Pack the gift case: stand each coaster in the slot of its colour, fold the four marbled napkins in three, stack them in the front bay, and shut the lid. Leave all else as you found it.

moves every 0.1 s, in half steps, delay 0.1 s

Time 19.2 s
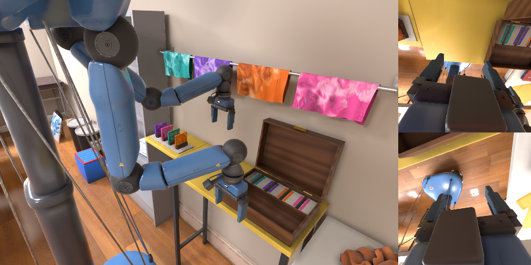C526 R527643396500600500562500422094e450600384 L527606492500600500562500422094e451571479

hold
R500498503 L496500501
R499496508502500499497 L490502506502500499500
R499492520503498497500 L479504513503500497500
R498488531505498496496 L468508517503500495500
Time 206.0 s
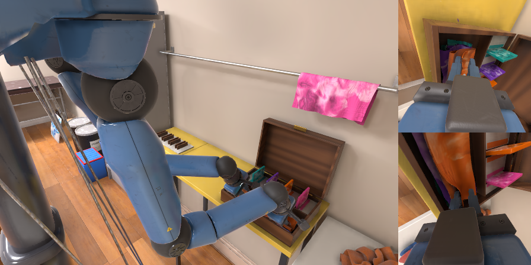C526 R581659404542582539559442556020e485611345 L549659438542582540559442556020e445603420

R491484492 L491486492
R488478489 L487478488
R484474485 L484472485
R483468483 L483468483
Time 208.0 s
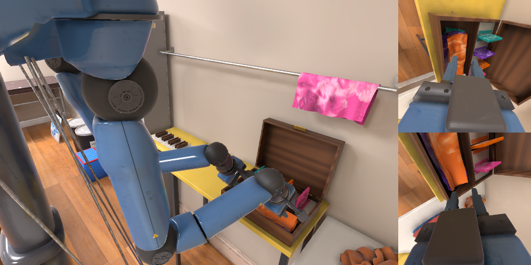C526 R577639395548578539561438550034e477612341 L544639430550578537562438547034e437606418

R524450485508516485500 L522448486507528486500
R523452483508514485500 L522452486507528483500
R523456483508514485500 L522456486506528482500
R524458485510514484500 L522458486506528482500
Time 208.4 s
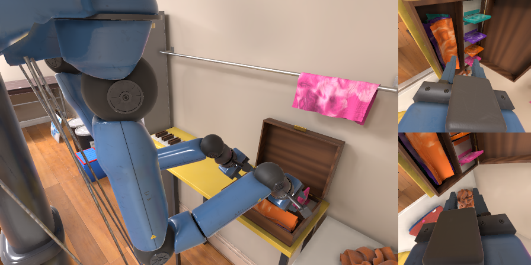C526 R582628392560570538559429539039e476612340 L549628427565570529563429531039e434607419

R524458485510512484500 L523458483506528482500
R523458483510512484500 L523460483506530482500
R523458483508512482500 L523460483504528480500
R521460485508512482500 L521458485504526480500
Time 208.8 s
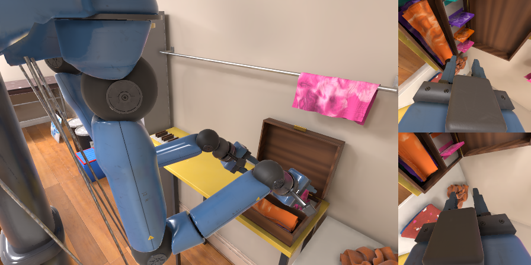C526 R587619388572560536553420528039e475612339 L554619423579560516558420515039e432608420

R519458486508510482500 L518458484504524480500
R517458486509510479500 L517458486504520478500
R515458487512508477500 L515458487502516475500
R514458488512506474500 L512458487502512472500
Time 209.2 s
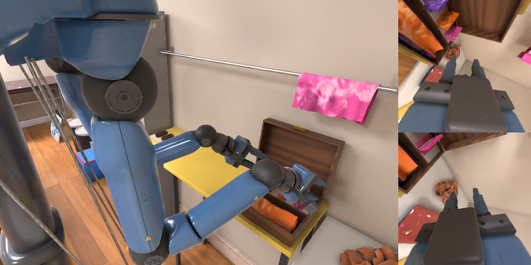C526 R591610385582546533543411518039e474612339 L559610420589546503546411502039e431608422

R511456488511506472500 L509456487501508470500
R508458491511504470500 L509456487499506469500
R506460492512502468500 L509458489500504466500
R505462493512502468500 L506464492500502466500
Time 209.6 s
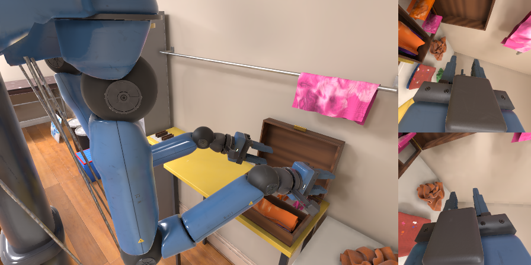C526 R594601383591525533523403509039e469612337 L561600417597525497525403499039e428609422

R502464496512502468500 L503466492497502466500
R502468496511500467500 L502468493497502466500
R499470496511500467500 L500470494500500466500
R499474496512502468500 L499474496500500466500
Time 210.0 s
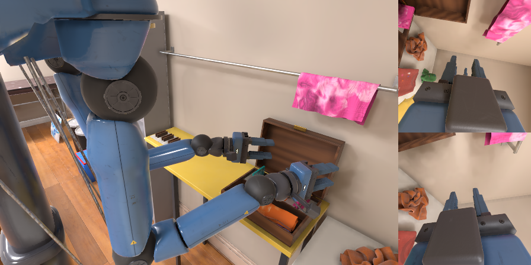C526 R595593382594499534499400500039e466612336 L562593415600499495499400500039e426610422

R497476497512500468500 L496476495497502466500
R495476497512500468500 L496478495498500467500
R495476497511500470500 L496478495501498467500
R495480497511498470500 L496480498502494469500
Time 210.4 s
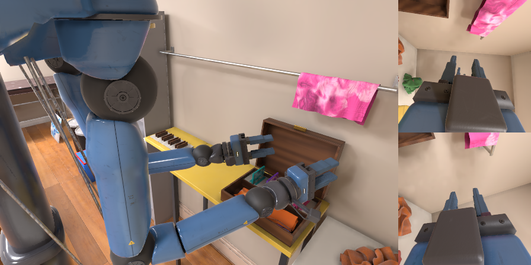C526 R594587381591474532475404491039e465612336 L562587414596474495474403501039e426610422

R495482497511494472500 L494482500502490472500
R494484500512492477500 L493482501503486473500
R493486501512490477500 L493484501505482475500
R492488499511488480500 L493488501506478476500
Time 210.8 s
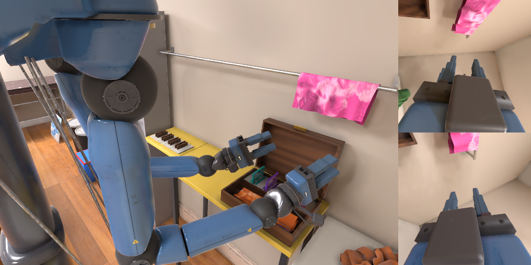C526 R593583380582453532457412482039e468612337 L561583414589454501454412497039e429609421

R490492501511488482500 L493488504506476479500
R491492502510488481500 L491490502507474481500
R493490501511486480500 L490490504507472481500
R492490499513486481500 L491492502507472481500
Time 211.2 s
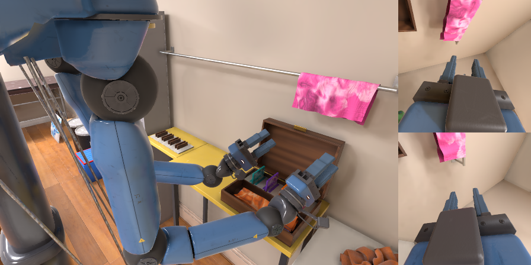C526 R591581381571438534446421470039e472612338 L559581415578439513441421483039e434607418

R492492499511486482500 L491490502507474481500
R492492499511486482500 L490490501507474481500
R492490499510486481500 L490490501506474479500
R492492499510486481500 L490490501506474479500
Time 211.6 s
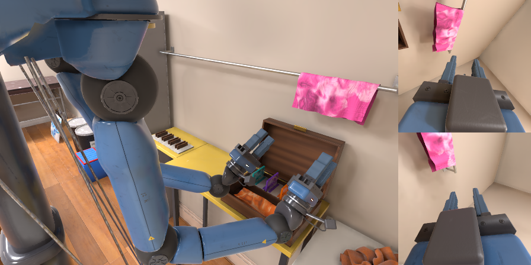C526 R589580380557426535440433457039e478612340 L557579415564428524436431466039e442604415

R492492499511486482500 L490490501506474482500
R492492499510488484500 L492492499507476483500
R492494499508490485500 L492492499505478485500
R494496500508492488500 L492492499504482486500
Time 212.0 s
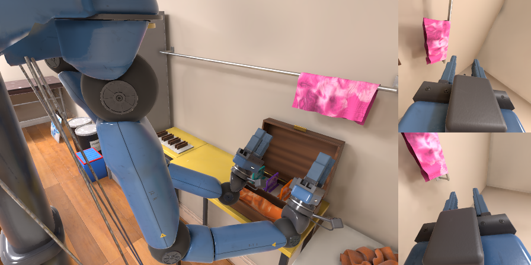C526 R587578380543417534436445446039e485611341 L555577415548418532435443450039e453598412

R494496500506492489500 L492494499504486489500
R496496501505494493500 L494496500502490493500
R497496500 L497498500502494496500
hold
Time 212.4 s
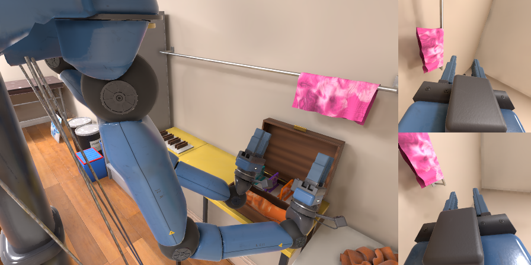C526 R586577380535412532436453440039e490610343 L553576415537414534437449441039e461592410

R497500500499500498500 L498498501
hold
hold
hold
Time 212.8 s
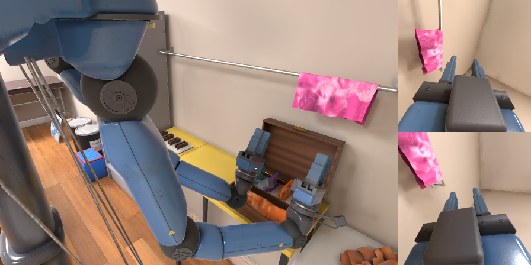C526 R585577380534412533435453440039e490610343 L553576415536413534437450440039e462591410

hold
R500498500 L500500500
R500498500
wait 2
B501500500
B505500500
L501500502 B511501500
B516502500
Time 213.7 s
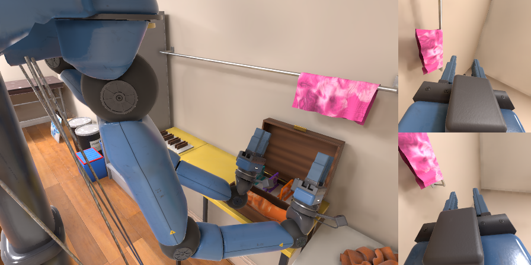C526 R586577380534412532435453440039e491610343 L553576415536413534437450440039e463591411

B521502500
B525502500
B529503500
B532503499
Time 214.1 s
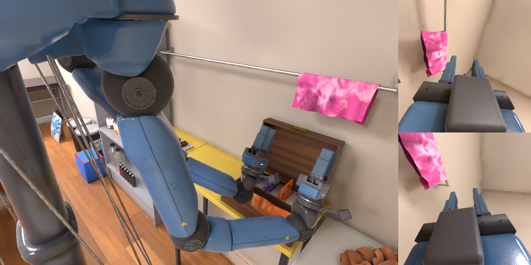C526 R592577387534412533435453440039e497610349 L560576422536413534437450440039e469590417

B534503499
B535503500
B535503500
B534503500
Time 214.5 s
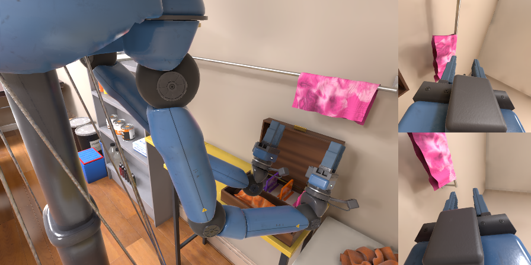C526 R603577397534412532435453440039e508610359 L571576432536413534437450440039e480590427

B533503500
B531503500
B528502499
B524502499
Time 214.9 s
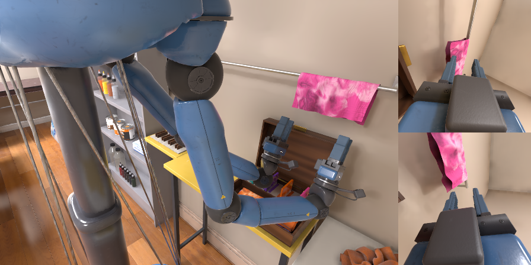C526 R615577407534412532435453440039e519610369 L582576442536413534437450441039e491590437

B520502500
B515502500
B510501500
hold
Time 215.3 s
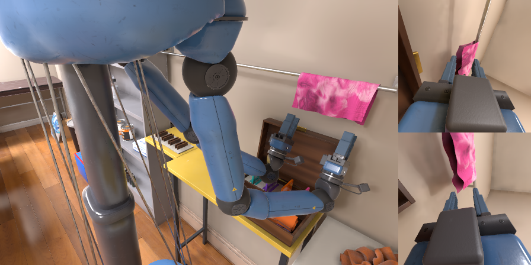C526 R621577413534412532435453440039e526610376 L589576448537413534437450441039e498590443

hold
hold
hold
hold
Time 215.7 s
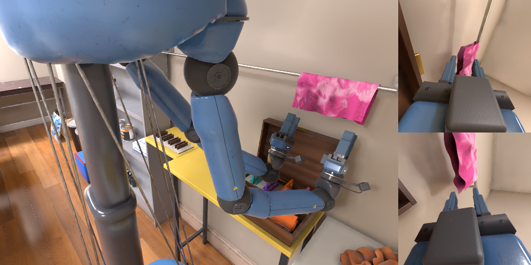C526 R622577414534412532435453440039e526610376 L589576449536413534437450441039e499590444

hold
R500494506502500499500 L503494503502500499500
R497486508503500497500 L503486503
R495476510506500495500 L503476503502500496500
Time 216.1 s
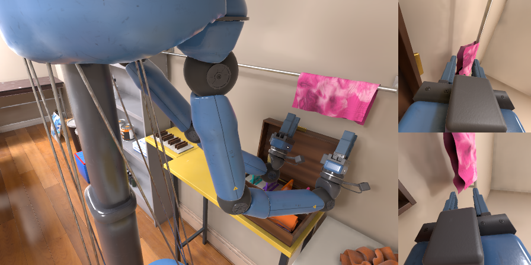C526 R622577414534411532435454440039e526610376 L590576449536413534437451440039e499590444

R494470511508500493500 L501470504503500495500
R497470508508500493500 L504468505505500496500
R501474507505500493500 L504474505503500497500
R505476506505500493500 L504474505503500497500
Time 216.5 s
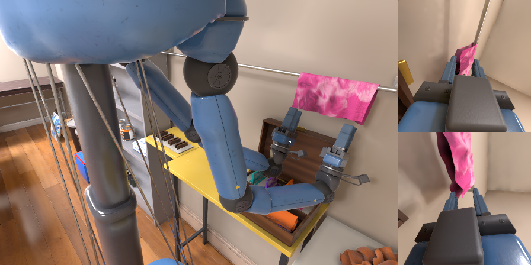C526 R621571416530409527433459438039e528610378 L591570450534411531435454439039e499591445

R507478508505500496500 L504474505505500496500
R507478508503500497500 L504476505505500496500
R507476508 L505478506503500497500
R508476506 L505482506503500497500
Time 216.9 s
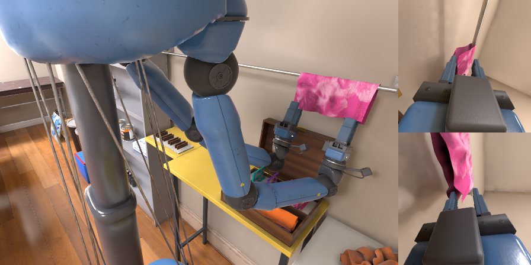C526 R622566418527407525432464436039e531609379 L592564451531410529434457438039e499591447

R508476506 L507486505
R507476508 L507488505
R507476508 L504490505
R504482505 L503492503
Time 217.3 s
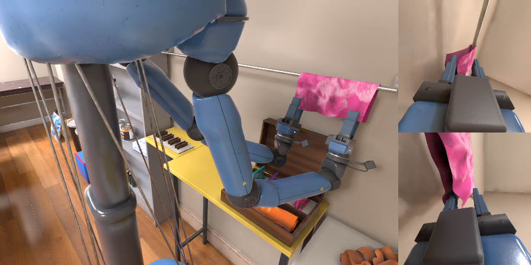C526 R624561419526407525432464436039e533608380 L593561452530409528434459437039e500590447

R503488503 L501496502
hold
hold
hold
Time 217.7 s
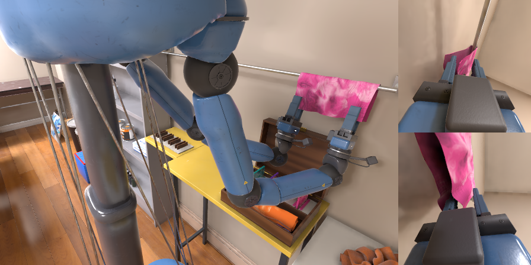C526 R625558420526407525432464436039e534608380 L594560452530409528434459437039e500589448

hold
R499498498
L497498500
R499500498
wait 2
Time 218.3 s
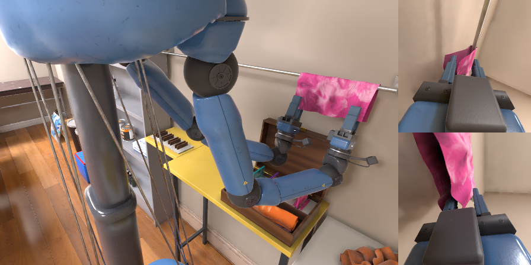C526 R625558420526407525432464436039e533608380 L593560452530409528434459437039e500590448

hold
R498500501500500500461 L500500500500500500461
hold
hold
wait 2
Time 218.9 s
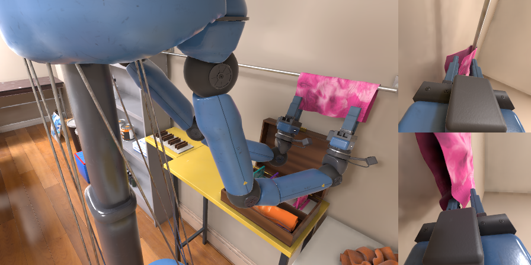C526 R625558420526407525432464436021e533608380 L593560452530409528434459437022e500590448

hold
hold
hold
hold
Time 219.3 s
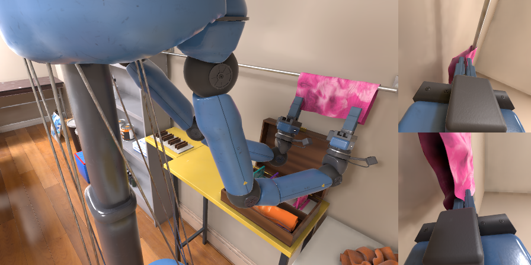C526 R625558420526407525432464436006e533608380 L593560452530409528434459437006e500590448

hold
hold
hold
hold
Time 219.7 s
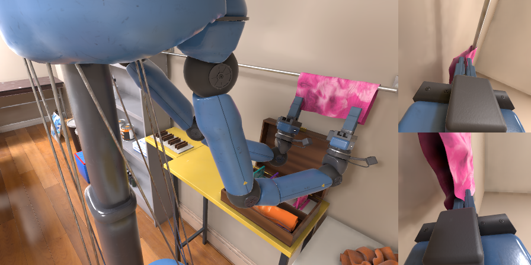C526 R625558420526407525432464436006e533608380 L593560452530409528434459437006e500590448

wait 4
R499498498498502501500 L499500498498502501500
R500500497497504503500 L499500498497504503500
R499500496495506507500 L497500497495508507500
R496500495494508511500 L497500497492512509500
R495502494491512513500 L496500498491514513500
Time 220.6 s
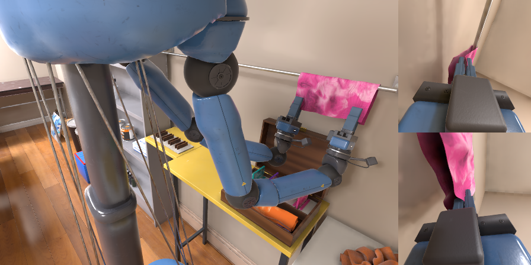C526 R625558419530408526431461439006e531609379 L593560452534410529433456441006e497592448

R495502494489516515500 L496500498489518518500
R493504492486518517500 L496504495486520520500
R495504491486518520500 L496504493486522520500
R496506490487520519500 L496504493487522522500
